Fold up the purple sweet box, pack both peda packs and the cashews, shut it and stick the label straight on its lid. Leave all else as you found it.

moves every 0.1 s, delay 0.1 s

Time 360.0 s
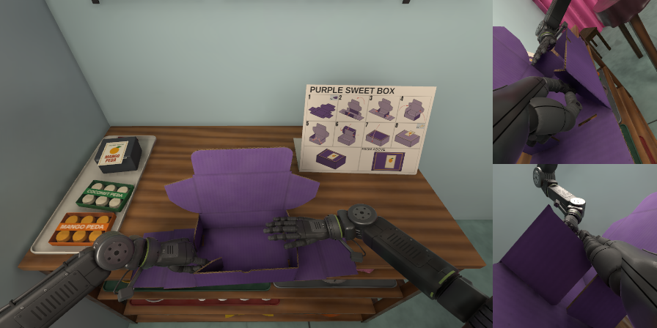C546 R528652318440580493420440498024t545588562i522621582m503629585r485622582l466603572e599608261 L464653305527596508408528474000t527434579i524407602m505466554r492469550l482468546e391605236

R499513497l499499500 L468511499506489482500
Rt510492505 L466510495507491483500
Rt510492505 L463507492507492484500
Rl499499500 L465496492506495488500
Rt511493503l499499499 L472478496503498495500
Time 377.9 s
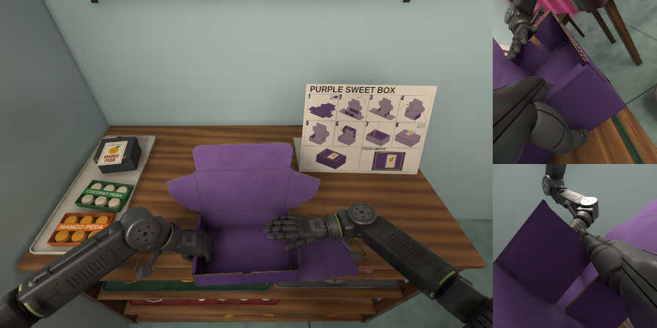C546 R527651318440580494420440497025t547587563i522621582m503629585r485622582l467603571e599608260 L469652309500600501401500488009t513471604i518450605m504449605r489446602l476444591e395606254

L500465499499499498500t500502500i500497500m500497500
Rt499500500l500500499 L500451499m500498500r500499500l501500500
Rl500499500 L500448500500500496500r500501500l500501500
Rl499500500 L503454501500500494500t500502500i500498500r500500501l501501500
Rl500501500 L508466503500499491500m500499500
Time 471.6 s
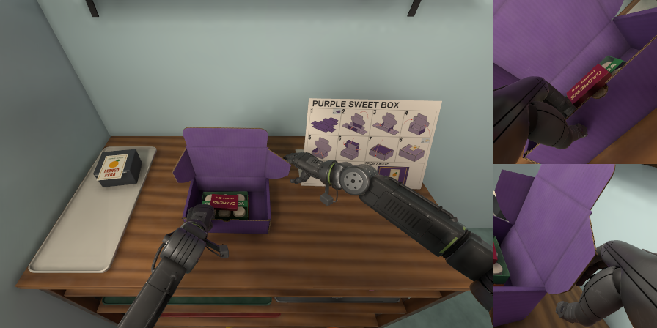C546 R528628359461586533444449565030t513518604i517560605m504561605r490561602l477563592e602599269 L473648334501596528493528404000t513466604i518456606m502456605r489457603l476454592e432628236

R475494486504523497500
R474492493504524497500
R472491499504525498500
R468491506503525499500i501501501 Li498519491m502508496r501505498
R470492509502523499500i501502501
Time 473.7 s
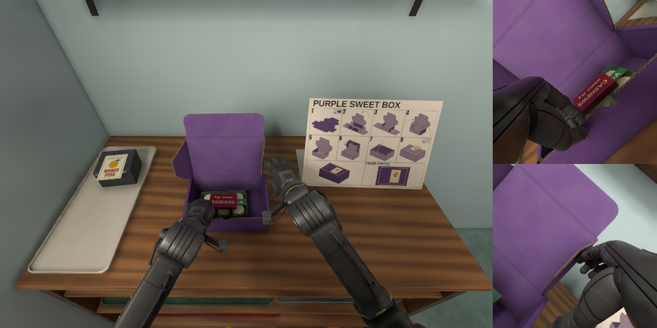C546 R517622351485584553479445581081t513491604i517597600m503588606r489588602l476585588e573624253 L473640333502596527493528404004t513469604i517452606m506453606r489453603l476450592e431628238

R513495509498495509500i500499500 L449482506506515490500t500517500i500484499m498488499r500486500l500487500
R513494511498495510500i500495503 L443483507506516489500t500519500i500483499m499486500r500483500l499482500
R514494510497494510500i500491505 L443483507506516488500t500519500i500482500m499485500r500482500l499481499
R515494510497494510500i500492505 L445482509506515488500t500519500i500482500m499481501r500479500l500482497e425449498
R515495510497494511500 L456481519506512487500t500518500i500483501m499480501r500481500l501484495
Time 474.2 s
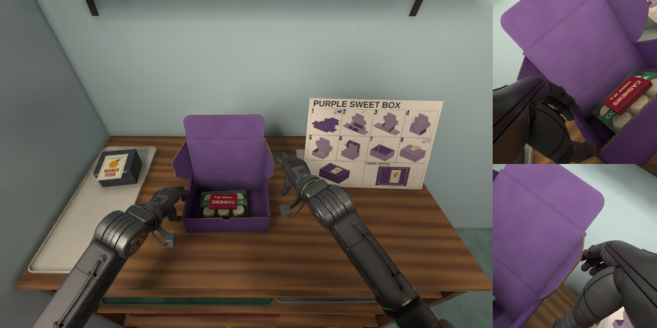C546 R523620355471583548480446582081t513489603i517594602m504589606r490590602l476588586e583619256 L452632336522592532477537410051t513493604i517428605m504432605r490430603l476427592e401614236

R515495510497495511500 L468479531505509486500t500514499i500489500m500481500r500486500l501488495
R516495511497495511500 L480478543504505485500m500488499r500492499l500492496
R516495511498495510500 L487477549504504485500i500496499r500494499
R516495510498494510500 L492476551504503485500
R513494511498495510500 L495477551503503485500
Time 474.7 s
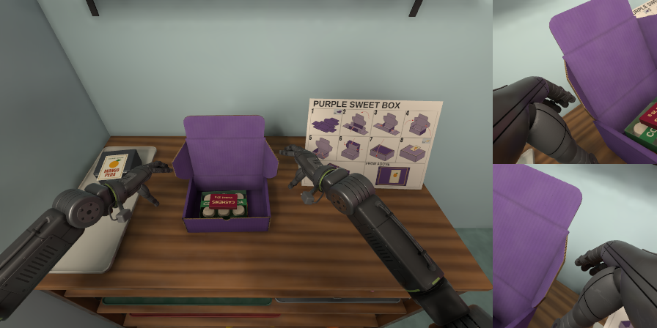C546 R529618360453578540482446582081t513489603i517588605m504589606r490590602l476588586e593612260 L441622355547581535476549416081t513510603i517412605m503411605r490411602l476412586e390602250

R503492517498496507500 L504480545502502489500
R492490524499498504500 L514485538
R484489529 L521488533
R480489529 L523490529
R479492517500499501500 L524493516500501500500
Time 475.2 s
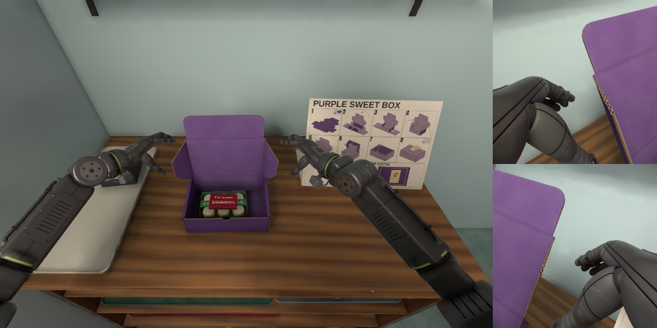C546 R527615369446576537482447583081t513489603i517588605m504589606r490590602l476588586e591608270 L445615371555576535480553417081t513510603i517412605m503410605r490410602l476412586e399602266

R478495503499498502500 L524496502499502499500
R478497492499498503500 L524498492499503498500
R478498490499497503500 L523498489499503497500
R477498493498494504500 L524499492498506496500
R478499498497492505500 L523499496497508495500
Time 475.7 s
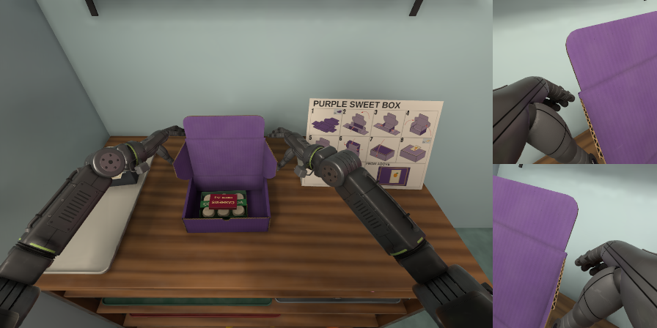C546 R517613370443574534481447583081t512489603i517588605m504589606r490590602l476588586e586609274 L454614372558575532478552417081t512510603i517412605m503410605r490410602l476412586e402603269

R485499500 L517499499497507496500
R493499500499497502500 Lt502500500
R498499498
Lt503499500
Li501499499
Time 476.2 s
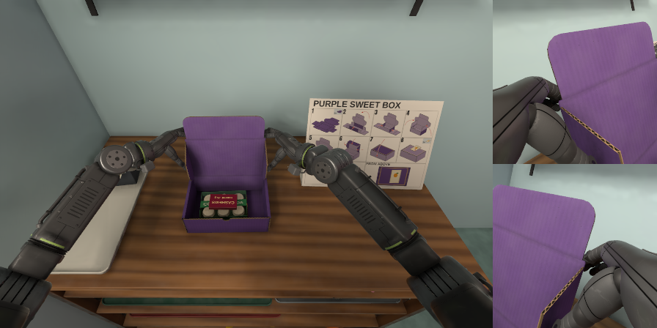C546 R512613369438573528478449583081t512489603i517588605m504589606r490590602l476588586e585607276 L460613371563573525475550417081t511511603i517412605m503410605r490410602l476412586e404604270

Rt502501501i501502500
Lt502499501i501498499
R501499499
R502499498t502502501 L501499499t502498501i501496499
Li501495498
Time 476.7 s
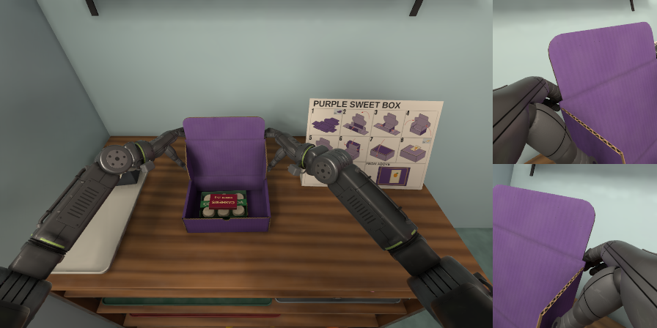C546 R513613370438573528478449583081t513489603i518590604m504589606r490590602l476588586e585607276 L460613371563573525475550417081t513512603i518413605m503410605r490410602l476412586e404604271

hold
Lt502498500i500499499
Li499501500
hold
R499500497498496502500t500506501i500496502m500495500r500493500l500496502 L500500495499501498500t500489502i499504502m500506500r500506500l500504502
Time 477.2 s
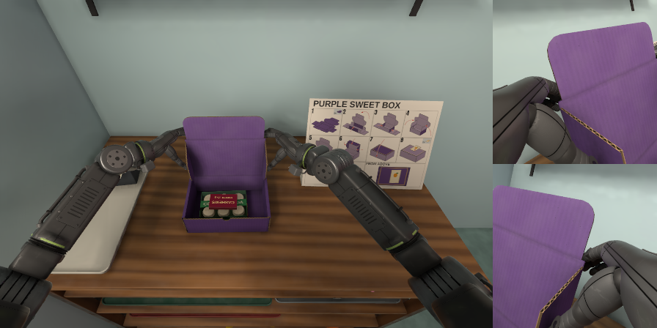C546 R513613369438573529478449583081t513490604i518590604m504589606r490590602l476588586e585607276 L460613371563573525475550418081t513510603i518410603m503410605r490410602l476412586e404604271

R497503494496490504500t499511501i500490502m500489500r500488500l500492504 L499502489496505495500t499488502i500509502m500512500r500512500l500508504
R497505492494485507500t500507501m500489500r500488500l500492504 L497504483494508492500i500510501m500512500r500513500l500509504
R497506491493483508500t500505500i500499500m500495500r500494500l500496502 L496506480494510492500t501492500i500506500m500505500r500505500
R497505490495484507500t501504500m500496500r500497500l500497501 L497507480498508496500i500504500m500504500r500503500
R495504487499486503500t501504500l500497501 L500507481504505503500t501495500i500503500
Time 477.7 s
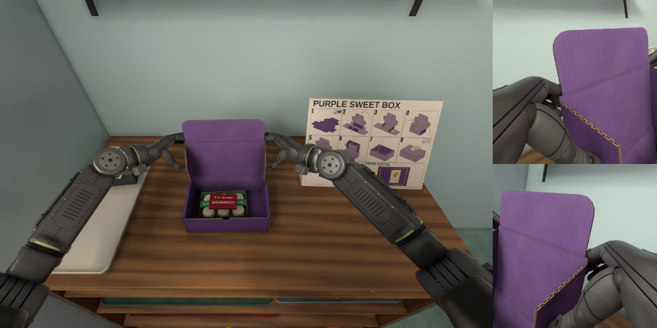C546 R511615367429569512467452582070t512499605i518583605m504579606r490577602l477580590e588603279 L459615365571569515471548417065t512498604i517420605m503422605r490422602l477424591e404605268

R495504485505490497500t501505501i500496501m500499500e501501499 L503508482509502510500t501483500i500511501m500507500r500506500l500502500
R496506483510495492500t501519500i499487501m500495499e508499495 L504508482511500513500t502478499i500513501m500507500
R497508482513498488500t502532497i499481501m500492499e512498492 L505509483512500514500t501487500i500508501m500504500
R497509482515500487500t503532496i499483500m500492499r500498500l500498501 L507510484512500514500t501492499i500508499m500506499r500507500l499503499
R496510483516500486500t501490499i500502499m500503500r500500501l501500500 L507510485513501515500t501500500m500505500r500509500l499506499
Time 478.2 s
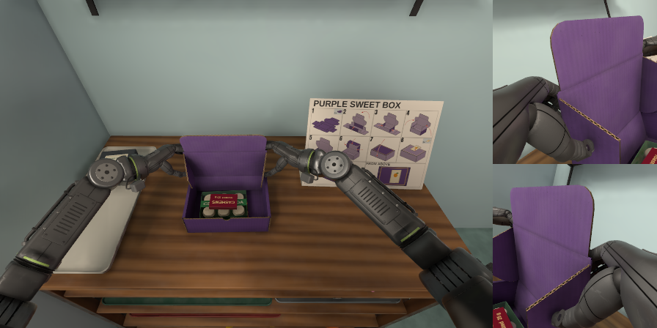C546 R510618360434574512454448572040t512518604i517571606m504571605r490576602l477577591e591603276 L459618359561576523462553424041t512482604i517428606m504429605r490428602l478429593e400606261

R495511483516500486500t501477500i501507499 L507510486513501515500t500501500i500505499
R495512483516500486500t500471500i501508499r500501500l500501500 L506512486512501514500t500502500r500505500
R496513484515500487500t501481498i501504499 L505514486512500513500t500503500i501501500
R497516484514500488500t501489498i500501500 L505517486512500513500m500499500
R497519485514500488500t501495499i500499500 L505518487512500513500t500502500i501500500
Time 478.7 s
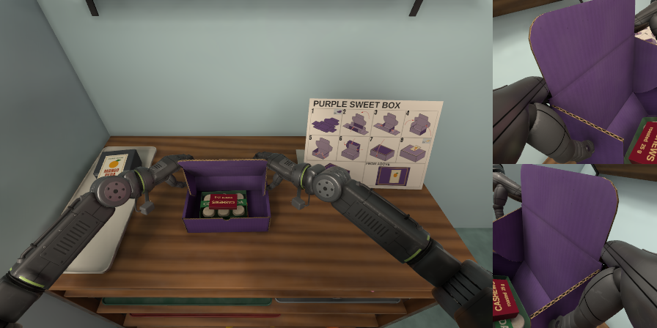C546 R509625354452581533442442558070t512494603i518577605m504576605r490576602l477578591e593606271 L461625353543582539449557436041t512487604i517431605m504434605r490437602l477435592e398607255

R498517487511500490500t501500500 L505516489509500511500t501501500
Rt501504501 Lt501501500
Rt501506501 L502504497502500503500
Rt501507501
Rt501507500 Lt501500500
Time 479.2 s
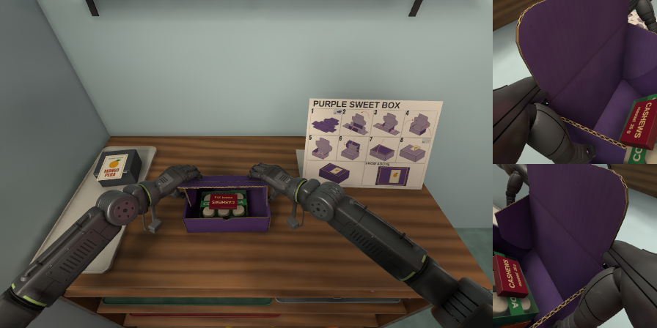C546 R508629351459582541437442552068t513496603i518576605m504576605r490576602l477577591e592609268 L462629351534582546443557441045t511489604i518430605m504433605r490437602l477435592e398609252

Rt501507500i500499500
Rt501506500
Rt500505500
Ri500499500
Rt500503500
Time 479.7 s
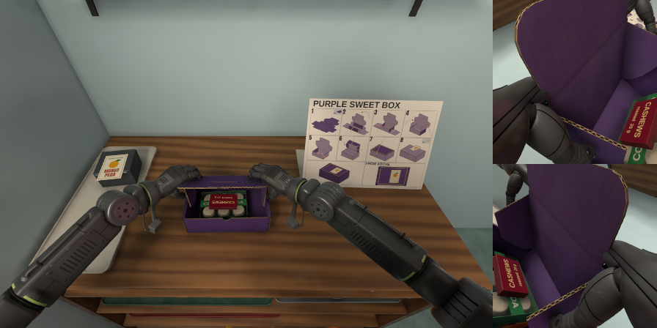C546 R508629351459582540437442552060t513504604i518576605m504576605r490576602l477577591e592609267 L462629351534582546443557441045t511489604i518430605m504433605r490437602l477435592e398609252

Rt500502501i500498501
R500500499 L500500499t502498500
R504503495500497500500t500496501i500504500m500505500r500505500l500504498 L489498499t502488499i500505501m500503500
R510506491499494501500t500490500i500510500m500511501r500511500l500509496 L476497499t503476496i500511500m500506499
R514508488498492502500t501486498i500514497m500513500r500513500 L465495499t504467490i499518498m500509498
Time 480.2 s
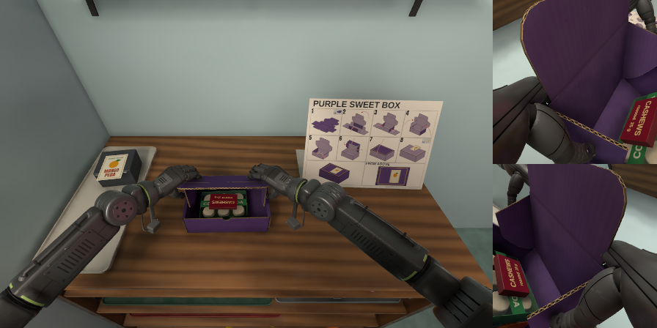C546 R509630350457582539436442550069t512500605i517582605m504581605r490581602l477580590e595607268 L458629351534582546443557441034t513481604i518432605m504436605r490437602l477435592e396607252

R517509487497492502500t502488498i501511497m500509500l499508496 L462494497t503477493m500506498
R514511487497494502500t500494498i501506497 L471489485499494499500t501489497i500514497m500508499r500503500l500503500
R509513488t500498500 L486483470498487497500t500495499i500511497m500508499r500508500l500509500e487495466
R504513489t499500500i501502499 L500481463498484496500t500494498i500510498m500509499r500510500l500510500
R501509491i501500500 L504486473t497514507i500496503m500499502r500503500l500502500
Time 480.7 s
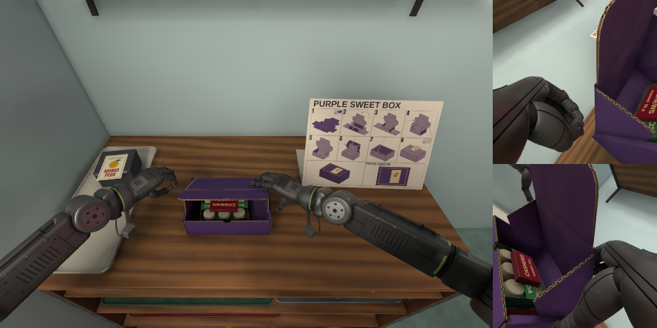C546 R514635345453582533434442547081t513489603i518593603m503589605r490590602l476588586e603598269 L448624343531582548452557434000t515458597i517450603m504448603r490444602l477442592e389602241

R501504495i500499500 L503493487499494499500t498512507i500497503m500500503r500505500l500504500
Ri500498501 Li500499502m500501502r500505500l500505500
Ri500497501 Lt499501502i500504501r500505500l500505500
Ri501496501 Lt500497501i500506500m500505500r500505500l500505500
Ri501495502 Lt500496500i500506500m500505500r500505500l500505500
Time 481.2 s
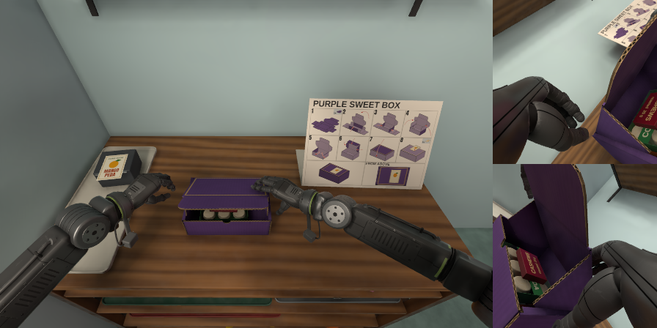C546 R514636344453582533433442547081t513489603i518593602m503589605r490590602l476588586e603599269 L449622340530582548456557431003t513467605i517452606m504451605r490451602l477449592e391605238

L501499497500499500500t500495500i500507499m500505500r500505500l500506500
R500502496i500494502 L504496489500496499500i500506500m500505500r500505500l500506500
R500506494i500493502 L510494479500491499500r500504500
R500512492500499499500i500493502 L526496471501487499500t502485494i500509497m500504498r500503500
R500515491i500493502 L542500468501485500500t503476489i499514494m500506497
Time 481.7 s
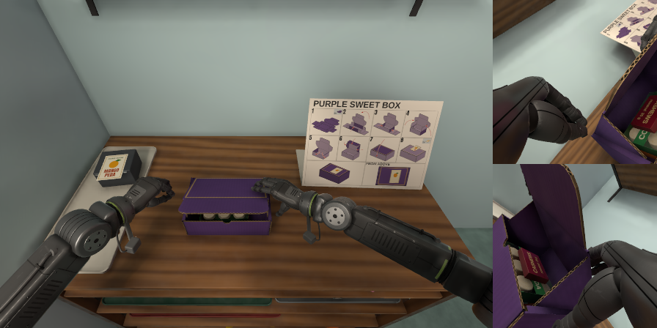C546 R514638343453582533433442547081t513489603i518591603m503589605r490590602l476588586e603599268 L452621335527582551462557427000t512464605i518456606m504457605r490457602l477456592e399612230

R501517492i500492502 L553504468500484500500t502484493i499510496m500503498
R501517493i501491503 L558505470500484500500t501492498i499506498m500501500
R501512495i501489503 L559507476500486500500t501498500i499504499m501500500e586523472
Ri500488503 L560510483500488500500t501499499i500504499m500501500e570512482
L560512487500489500500t501499499i500503499m500501500e556506490
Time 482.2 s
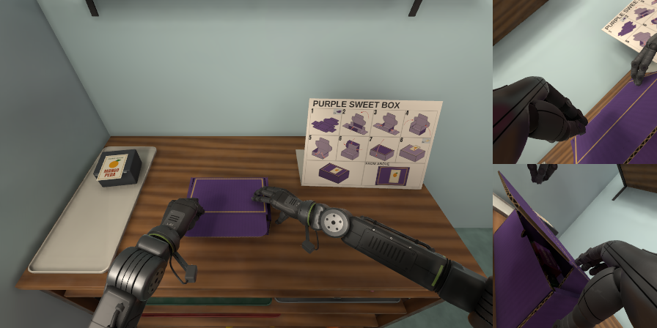C546 R514644341453582533433443547081t513489603i518585605m503589605r490590602l476588586e601602266 L475624324515582555479557421000t512462605i518456606m504456605r490458602l477456592e435627217

Ri500490502 L560514489500490500500e549502493
Ri500490502 L554518489500491500500e540500494
R500498502 L546522490501493501500e529498495
R500491514 L529522491e513499497
R498482529i499494501 L514518494e500500500
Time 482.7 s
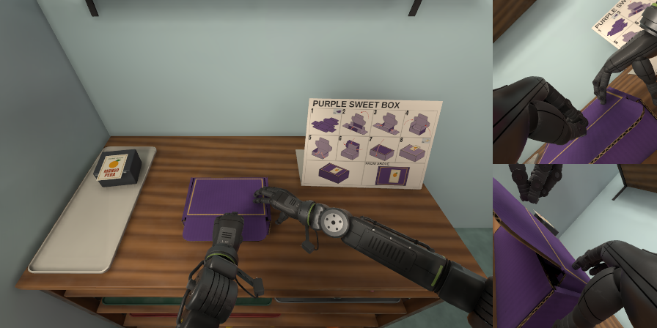C546 R514643342453582532433443547081t513489603i518577607m503589605r490590602l476588586e600602267 L497632320507582557489558419000t512464604i519458606m503457605r490458602l477456592e451628214

R496481542498501497500 L502515496t500497499e492501502
R493486548495502493500i500509498 L499514498e489501503
R492492550492504489500i500514497 L498513498e489501503
R491495551491505486500i500513497 L498513497e490500503
R491498552490505485500 L499513497e491501503
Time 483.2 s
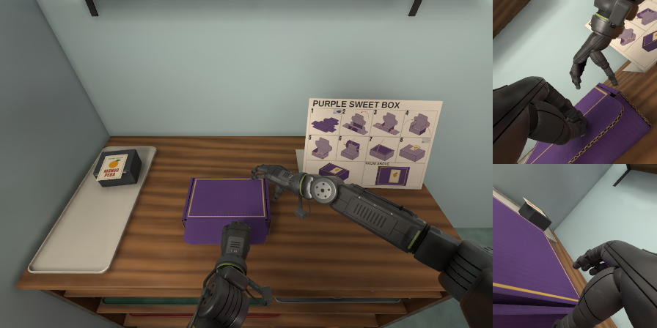C546 R512638362463589527429454553081t513489603i518586605m503589605r490590602l476588586e591596283 L498639319507582557489558419000t512463604i519458606m503457605r490458602l477456592e448628215

R491501549490505486500i500503499 L499514497e491500503
R493514532493503490500 L499520497501500499500e489500502
R496528513 L499527496503500499500t501495498i499503499m500502499e488500501
R499533497 L499533495505500499500t502488494i499508497m501504498e488500501
R500527490 L499536495506500499500t504477487i498515493m501508496e488501503
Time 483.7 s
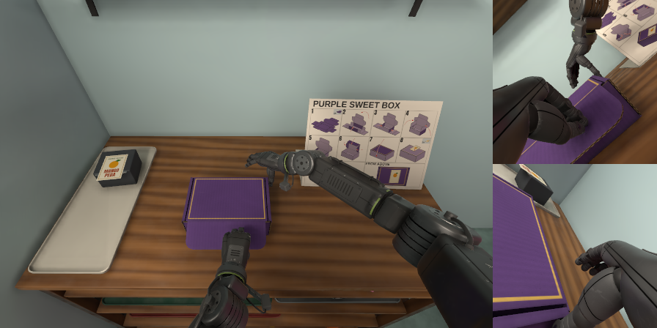C546 R510647374475595519426469559081t513489603i517589604m503589605r490590602l476588586e578594293 L498649318508579561490561422000t511461603i519458605m504457605r490458602l477456592e444628215

R500517487 L500537496506500499500t505472484i498517492m501509496e488501508
R500510486 L500536499507500499500t505473484i498516492e487502514
L499525508506500499500e488503522
R500502494 L499512517505500499500t507474485i499516492e492503525
Ri501498501 L499498522e493503527
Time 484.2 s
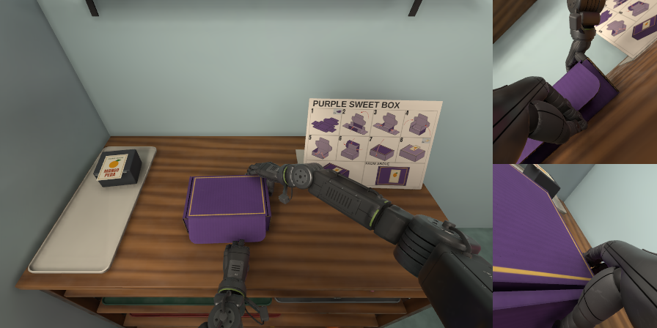C546 R510651370476595520426469560081t513489603i516592603m503589605r490590602l476588586e579597290 L498660320509573568491568428000t511458602i518460605m504457605r490458602l477456592e439629221

L499489522e493502526
Ri502496502 L499482518t502494497i499504499m499502499e494501520
Ri503494502 L499476514t501501500i500499500m499500500
R499500497i503493503 L499473511t500503501i500498501m499499501
Ri503493503 L499472507t500502500i501499501m499498501
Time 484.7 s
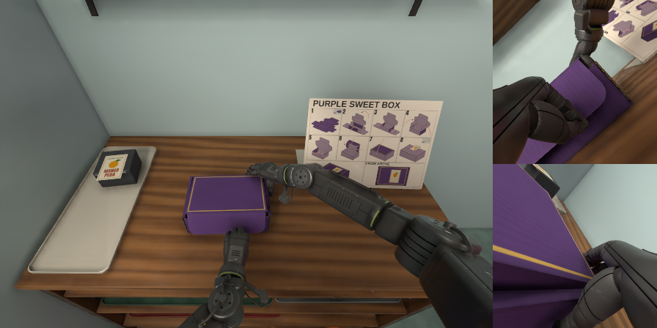C546 R510650370475595519426469560081t513489603i517591603m503589605r490590602l476588586e580597290 L498653326509573568491568427000t511461603i518459605m503458605r490458602l477456592e437629228

Ri503494502 L499472505500501500500
Ri503492502 L499472506499501500500
Ri503493502 L499475511497500501500t500498499i500501500
Ri503494502 L499478516495500501500
Ri503494502 L499483522491500501500
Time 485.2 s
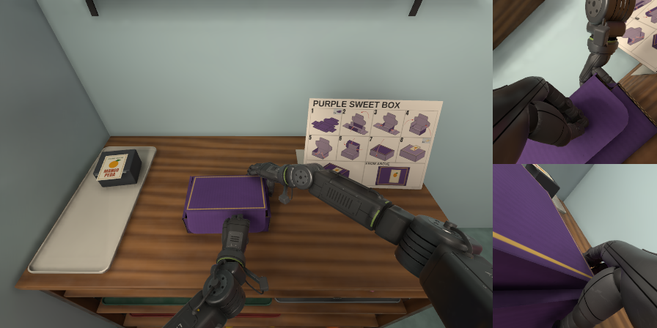C546 R510650370475595519426469560081t513489603i517589604m503589605r490590602l476588586e580597290 L498642330508575565490566425000t511462603i519459605m503460604r490458602l477456592e437629232

L499487525488500502500t501499499
L500493520489500502500m499495502
Ri505491503 Lt500499498i500499500
Ri506488504 Lt500497498m498492504
Ri507486504 L500499506t500497498i501498501m498491504
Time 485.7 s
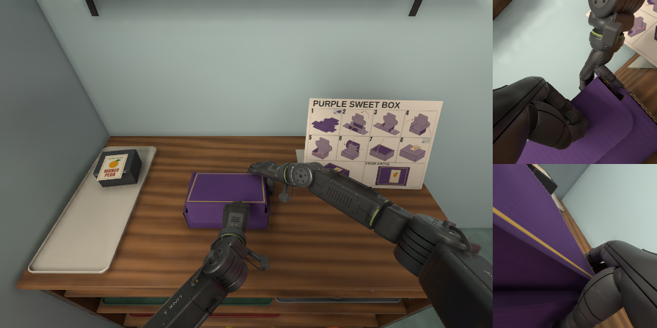C546 R510650371476595519428469562081t513489603i513591603m503590605r490590602l476588586e579596291 L498639335506583556490556418000t512465603i519461604m504465602r490462600l477456592e438629240

Ri507485505 Li501497501
Ri508484505 Lm497490504
L500500505
Ri509485504 L499498501503502499500t500497499
Ri510485504 L499495498506502499500i502496502m497489505
Ri510485504 L499492498508502499500
